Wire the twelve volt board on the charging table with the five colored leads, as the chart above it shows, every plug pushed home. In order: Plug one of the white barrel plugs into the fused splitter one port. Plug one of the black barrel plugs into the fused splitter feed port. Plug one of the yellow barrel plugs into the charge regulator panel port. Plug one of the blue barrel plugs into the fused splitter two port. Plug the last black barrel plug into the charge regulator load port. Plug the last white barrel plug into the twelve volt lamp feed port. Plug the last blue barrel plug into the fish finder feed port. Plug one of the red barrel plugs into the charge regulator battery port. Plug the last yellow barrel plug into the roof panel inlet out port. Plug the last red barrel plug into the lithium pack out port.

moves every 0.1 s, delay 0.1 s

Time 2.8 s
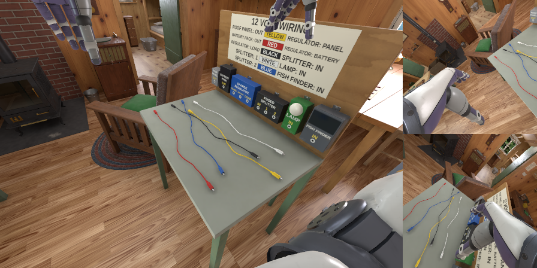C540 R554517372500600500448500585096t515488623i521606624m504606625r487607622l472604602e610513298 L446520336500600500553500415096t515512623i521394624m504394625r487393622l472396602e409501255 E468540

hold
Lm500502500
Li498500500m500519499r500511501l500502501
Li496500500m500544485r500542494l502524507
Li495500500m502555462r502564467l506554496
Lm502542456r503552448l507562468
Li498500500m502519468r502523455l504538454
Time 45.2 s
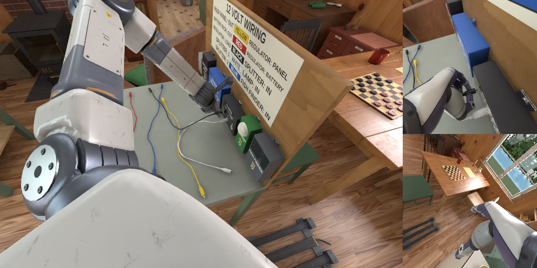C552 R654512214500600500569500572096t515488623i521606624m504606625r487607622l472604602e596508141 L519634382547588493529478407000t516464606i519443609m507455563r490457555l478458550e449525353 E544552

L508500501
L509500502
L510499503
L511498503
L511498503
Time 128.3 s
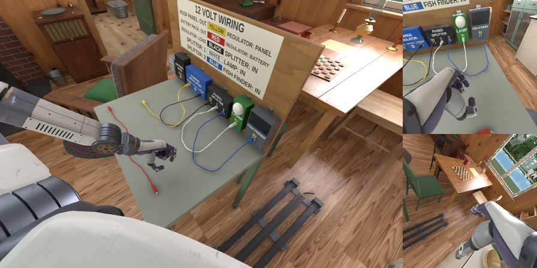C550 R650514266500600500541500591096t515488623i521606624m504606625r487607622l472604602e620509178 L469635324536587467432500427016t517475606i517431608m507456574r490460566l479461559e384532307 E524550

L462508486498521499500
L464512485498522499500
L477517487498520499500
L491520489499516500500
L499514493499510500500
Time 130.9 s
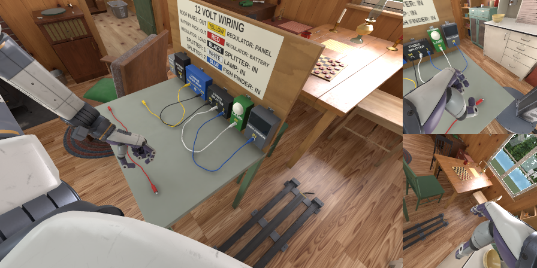C550 R650513266500600500541500591096t515488623i521606624m504606625r487607622l472604602e620509178 L450620315519586452407500464016t517475606i517431608m507456574r490460566l479461559e407503313 E524550

L503503503503499500500
L506506508505498499500
L510509514507497499500
L512511518509495499500e484514498
L514512522511493499500e481517497
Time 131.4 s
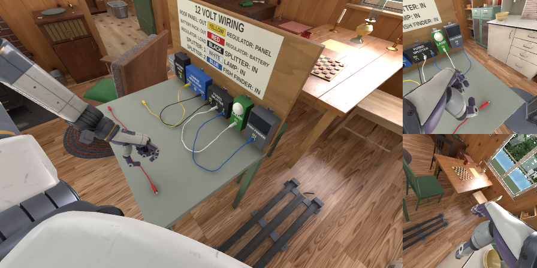C550 R650513266500600500541500591096t515488623i521606624m504606625r487607622l472604602e620509178 L454623320521589460408504461016t517475606i517431608m507456574r490460566l479461559e404506312 E524550

L516512525512492499500e477522495
L517512528513491500500e473527492
L516511530513490501500e471531490
L513509530511489503500e470535487
L511508528509488504500e469540485
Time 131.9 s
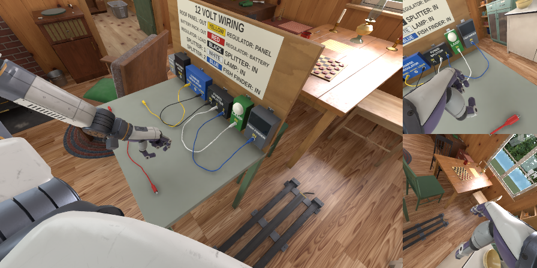C550 R650514266500600500541500591096t515488623i521606624m504606625r487607622l472604602e620509178 L462630335525595483415513449016t517475606i517431608m507456574r490460566l479461559e392518310 E524550

L508506526507487505500
L504505521504488505500e472549479
L501503516501490506500e475552477
L499501508497492506500e478554475
L496499502495494505500e482554474
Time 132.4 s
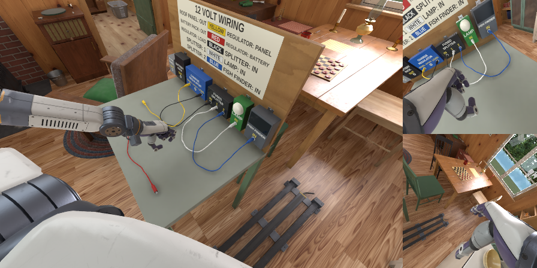C550 R650513266500600500541500591096t515488623i521606624m504606625r487607622l472604602e620509178 L464632346518598494426509434016t517475606i517431608m507456574r490460566l479461559e379540301 E524550

L494498495492498504500e487554472
L492496488490501503500e492551472
L491495482489503502500e496548472
L490493478489506500500e500546471
L490491476489508498500e503543472
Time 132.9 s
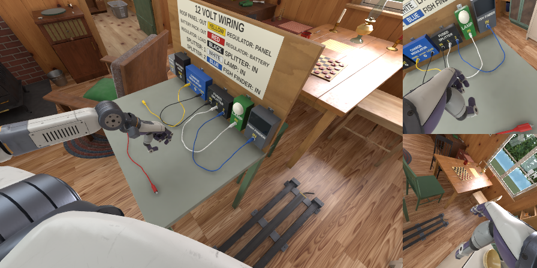C550 R650513266500600500541500591096t515488623i521606624m504606625r487607622l472604602e620509178 L461631341513597480427495432016t517475606i517431608m507456574r490460566l479461560e372567286 E524550

L489490474489510496500e506539474
L489489473490511495500e508536475
L489489473492511494500e510533476
L489489474493511493500e510528478
L489490476495511493500e510524481
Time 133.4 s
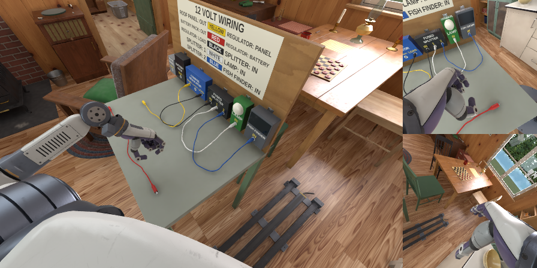C550 R650514266500600500541500591096t515488623i521606624m504606625r487607622l472604602e620509178 L455625326516590460414492449016t517475606i517431608m507456574r490460566l479461560e376589272 E524550

L490492480496510494500e509519485
L491494483497508495500e508515488
L493495487498506496500e507511491
L495496491498505497500e505508494
L498498495
